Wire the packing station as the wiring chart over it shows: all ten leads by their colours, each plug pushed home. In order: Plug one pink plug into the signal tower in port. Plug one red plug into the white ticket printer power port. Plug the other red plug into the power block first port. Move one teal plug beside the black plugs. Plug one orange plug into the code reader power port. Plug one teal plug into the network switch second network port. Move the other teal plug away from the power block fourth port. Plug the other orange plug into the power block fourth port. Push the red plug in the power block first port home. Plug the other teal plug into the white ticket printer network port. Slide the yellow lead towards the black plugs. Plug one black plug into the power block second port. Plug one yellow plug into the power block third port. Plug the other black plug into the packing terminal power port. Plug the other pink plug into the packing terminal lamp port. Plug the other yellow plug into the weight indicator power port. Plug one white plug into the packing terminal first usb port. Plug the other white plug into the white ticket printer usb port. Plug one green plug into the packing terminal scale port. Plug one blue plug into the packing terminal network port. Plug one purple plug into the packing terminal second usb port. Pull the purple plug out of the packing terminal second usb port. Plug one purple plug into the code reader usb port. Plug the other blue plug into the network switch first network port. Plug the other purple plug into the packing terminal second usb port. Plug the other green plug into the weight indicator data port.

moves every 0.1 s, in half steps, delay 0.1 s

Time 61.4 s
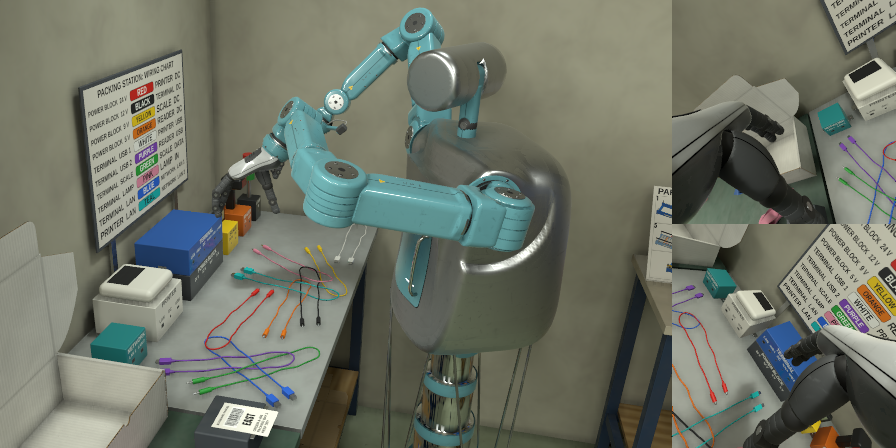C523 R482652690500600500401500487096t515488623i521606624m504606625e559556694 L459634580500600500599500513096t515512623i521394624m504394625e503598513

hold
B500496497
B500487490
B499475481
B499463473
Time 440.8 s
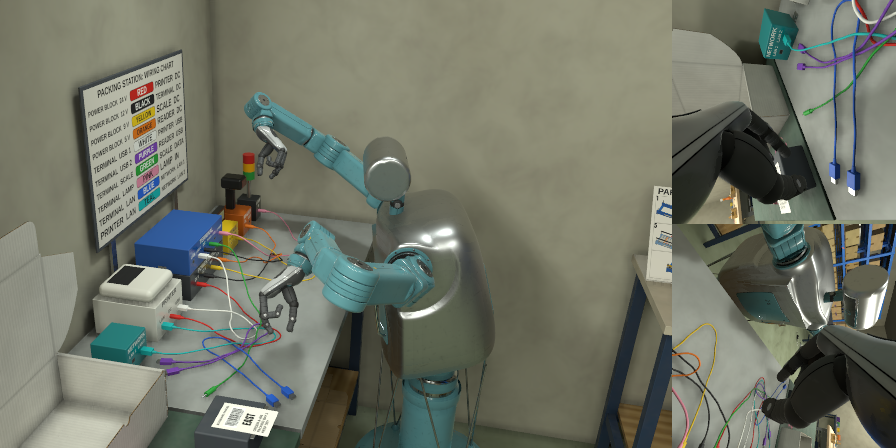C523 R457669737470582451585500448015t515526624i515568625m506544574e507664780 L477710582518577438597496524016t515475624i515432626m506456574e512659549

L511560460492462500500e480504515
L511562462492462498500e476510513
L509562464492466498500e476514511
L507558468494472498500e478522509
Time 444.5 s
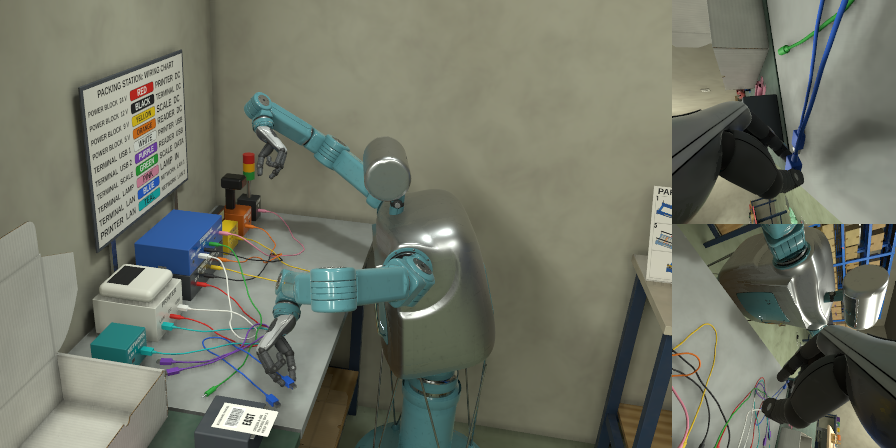C523 R457669737470582451585500448015t515526624i515568625m506544574e507664780 L481732570543571444579500561005t515468624i516441626m507456566e505665552

R510508506500498500500 L494496506498504500500e494490508
R520518511500496500500 L486488514498512500500e492486512
R535530523500494500500 L477478527500522500500e493482516
R549540530500490500500 L467470535500530500500e493472520
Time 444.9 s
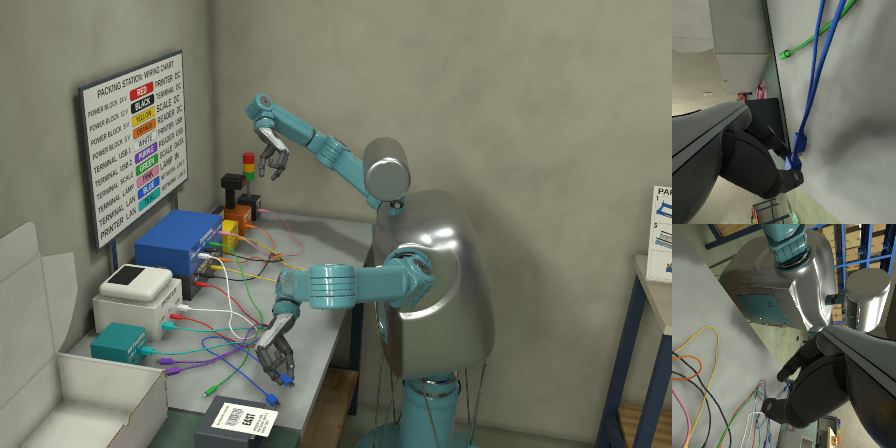C523 R459671738471582451586500449015t515526624i515568625m506544574e508666782 L480731571541570442581500558005t515468624i516440626m507456565e504663553

R559550536500488500500 L461466541500534500500
R563554540500486500500 L459464545500538500500
R561552538500488498500 L457464545500540500500
R555546532500488498500 L457462543500540500500
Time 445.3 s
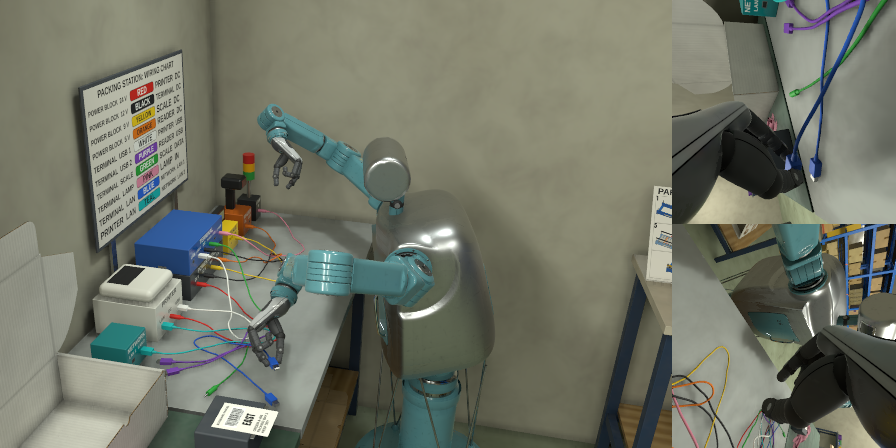C523 R471681745474582449590501456015t515526624i515568625m506544574e518673791 L471724579526570434593500537005t515468624i516440626m507456565e503658558

R541534525500490500500 L457462543502538500500
R527522517500494500500e531506515 L459464541502538500500
R512512508 L459464541500538502500
R504504502 L459464541500538502500
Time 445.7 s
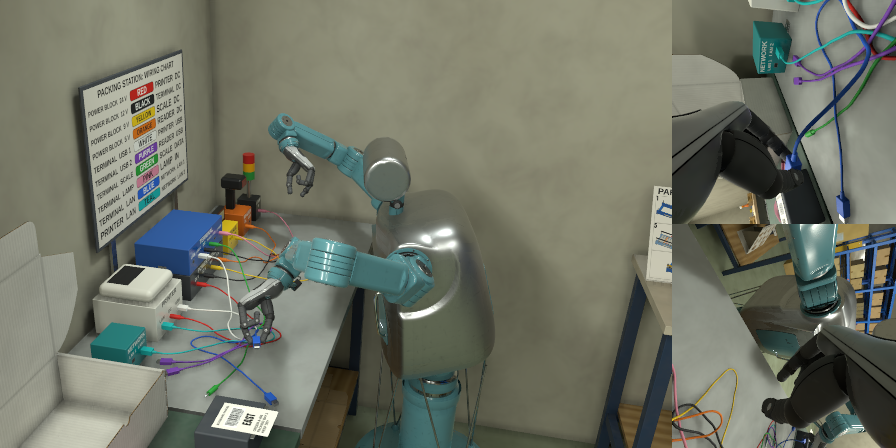C523 R480688750477582447592500461015t515526624i515568625m506544574e527678796 L462716588507571429600500509005t515468624i516440626m507456565e503653560

L457462541500538500500e506498494
L459464541500540500500e506506490
L463468543502540500500i501507498
L466474547502538500500t501492498i501509498
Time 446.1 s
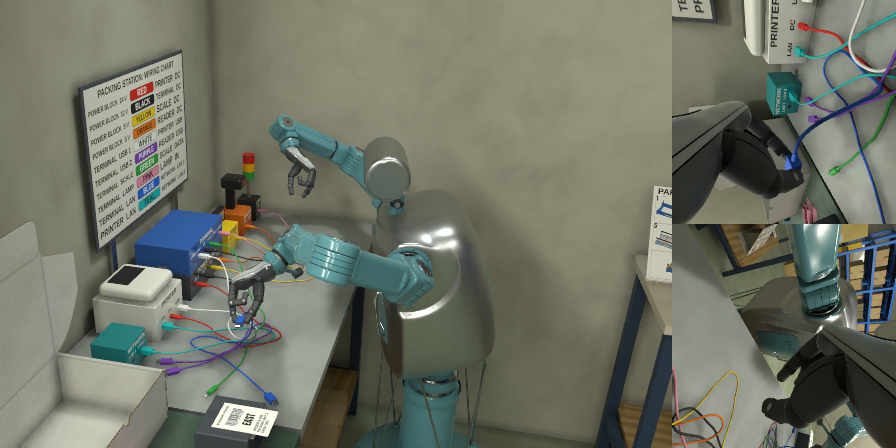C523 R481689751478582447592500462015t515526624i515568625m506544574e528678797 L452708597486570430598500481005t515468624i516440626m507456565e504652559

L472482555500538502500t501490497i501510497m500499499
L478490561500540502500t501489497i502511496
L482496565500540500500t501493498i501507497m500499499
L484500567502538500500t501492498i501508498e490498510
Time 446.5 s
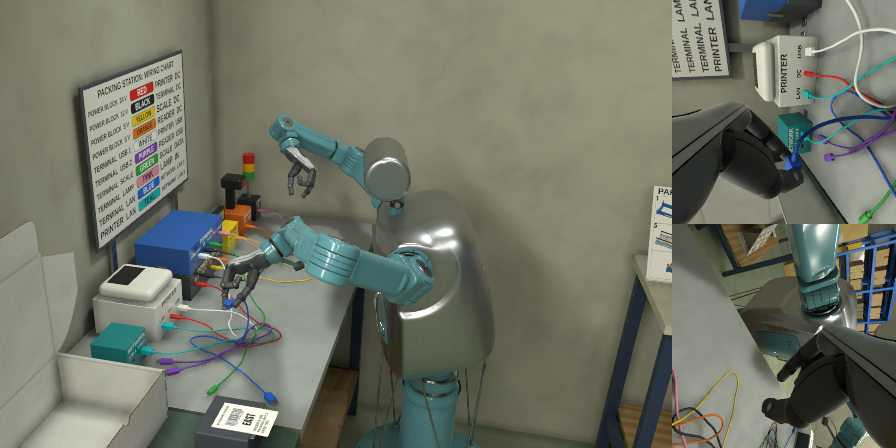C523 R481689751478582447592500462015t515526624i515568625m506544574e528678797 L445704611465570438587500450005t515468624i516441626m507455564e503652561

L486502566502538500500t501494498i501506498e490498512
L486500566500540500500t501492498i501508498e488502512
L484500567500540500500t501491498i501509497e486506510
L482500567502538500500t501492498i501508498e484506515
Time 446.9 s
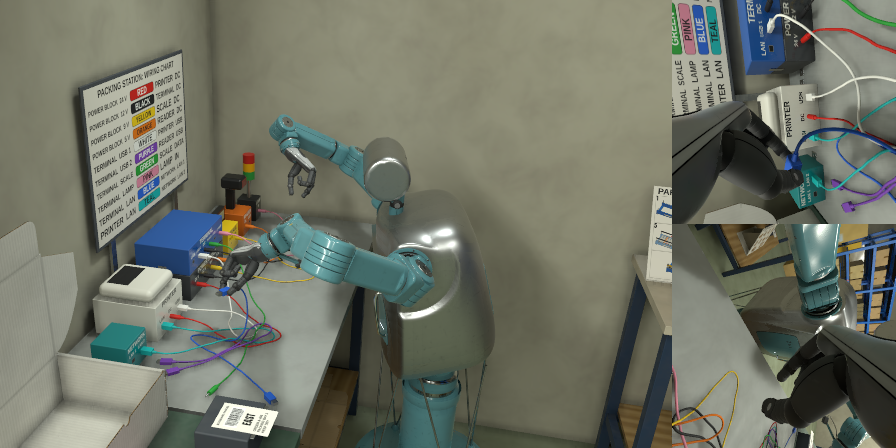C523 R481689751478582447592500462015t515526624i515568625m506544574e528678797 L441704624451570449572500431005t515468624i516441626m507455563e501652563

L484502567502538500500t501491497i501509497e484506515
L484500565502540500500t502490497i502510497e486506512
L484500565502540500500t501488497i502512496m500500499
L482500565502540500500t501487497i502513496
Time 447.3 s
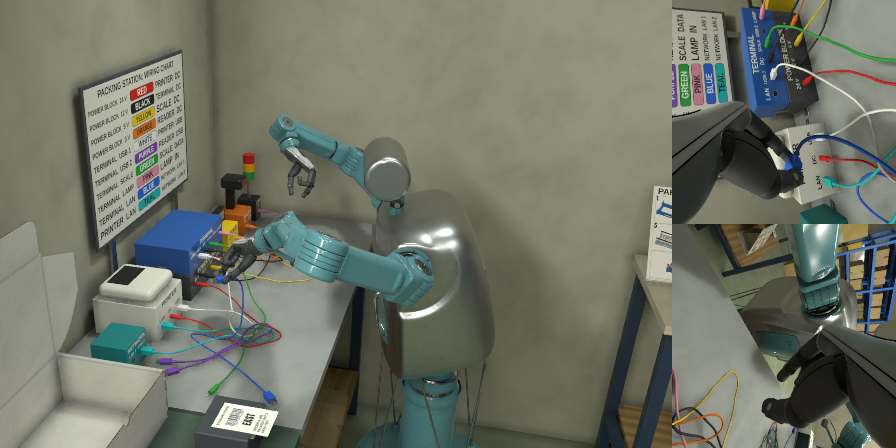C523 R481689751478582447592500462015t515526624i515568625m506544574e528677797 L437704640437571467547500411005t515468624i516441626m507455563e497653567

L482502567502538500500t502486496i502513495
L482502567502538502500
L480502563500540502500
L478506561500540500500t502487496e483500529
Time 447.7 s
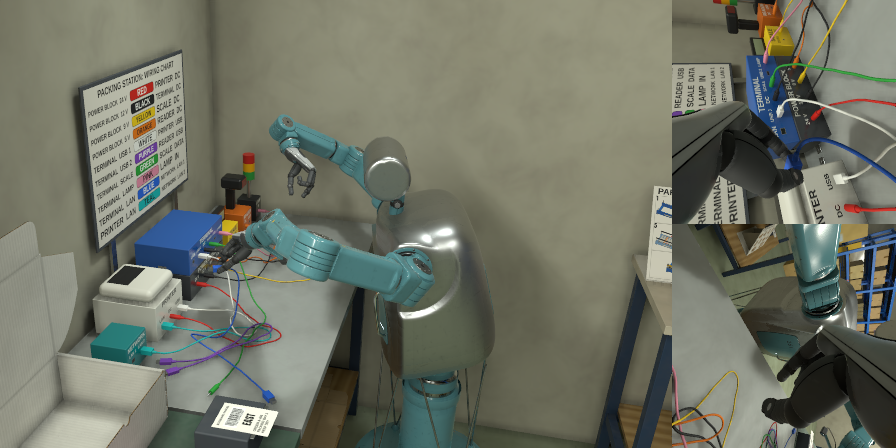C523 R481689751478582447592500462015t515526624i515568625m506544574e528678797 L433705653431571484524501403005t515467624i516441626m507455563e494655570

L474514559500540498500e479500539
L470518557502538500500e475508541
L466522551502534502500e471526535
L465526541502528502500e467542529
